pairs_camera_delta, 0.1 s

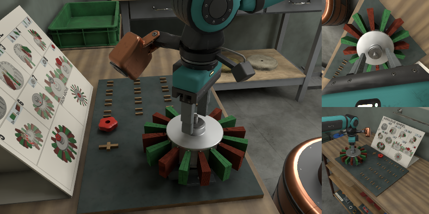R 68 22 534, 1 82 57, -52 49 -70, 58. Camera 441, -1 -82 -57

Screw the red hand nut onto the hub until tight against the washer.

position x=+0 y=-3 z=-2
